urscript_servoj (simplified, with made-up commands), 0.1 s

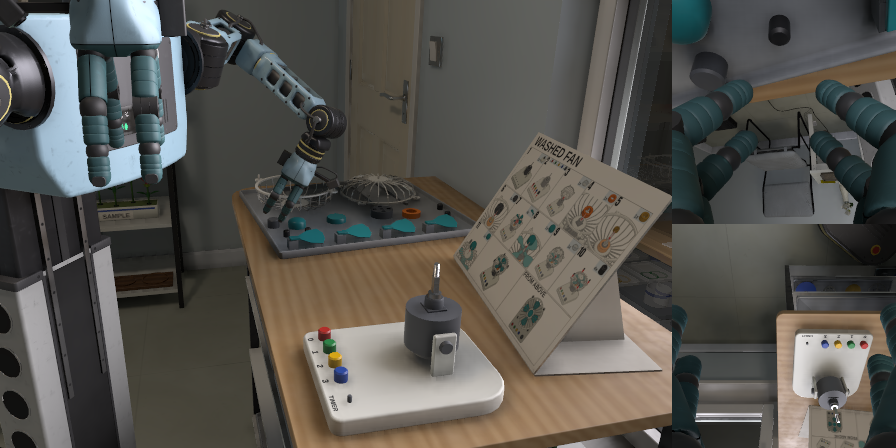R joints -14 111 44 121 -57 102 101, 342 -290 371, 0 0 -100, -57 82 0, 112, tips 19 -66 131, 19 66 131, -19 66 131, -19 -66 131. L joints 70 114 -105 129 -89 84 -60, 137 410 73, -47 -15 -87, 29 -96 1, 36, tips 19 26 131, 19 -26 131, -19 -26 131, -19 26 131. Torso joints 735. Base. Camera 673 -687 483, -32 88 -34, 94 34 1
right: servoj([-0.2450, 1.9420, 0.7698, 2.1121, -0.9863, 1.7804, 1.7567])
right: rq_move(0)
right: set_thumb([0.019, -0.066, 0.131])
right: set_index([0.019, 0.066, 0.131])
right: set_middle([-0.019, 0.066, 0.131])
right: set_ring([-0.019, -0.066, 0.131])
left: servoj([1.2284, 1.9947, -1.8329, 2.2545, -1.5491, 1.4727, -1.0535])
left: rq_move(172)
left: set_thumb([0.019, 0.026, 0.131])
left: set_index([0.019, -0.026, 0.131])
left: set_middle([-0.019, -0.026, 0.131])
left: set_ring([-0.019, 0.026, 0.131])
set_torso([0.735])
set_base([0.000, 0.000, 0.0000])

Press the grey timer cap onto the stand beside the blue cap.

right: servoj([-0.2456, 1.9433, 0.7699, 2.1116, -0.9869, 1.7797, 1.7566])
left: servoj([1.1581, 2.1007, -1.8780, 2.2028, -1.6529, 1.4155, -1.3089])
left: set_thumb([0.019, 0.027, 0.131])
left: set_middle([-0.019, -0.025, 0.131])
set_base([0.000, 0.000, -0.0001])
